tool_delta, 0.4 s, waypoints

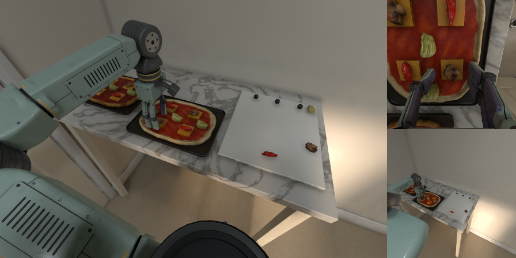R -119 394 422, 0 100 0, -39 0 -92, 61. Base. Head 13 47. Camera 436, 0 73 68, 100 0 0

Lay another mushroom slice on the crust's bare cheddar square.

R500500494500501500501 B500500500
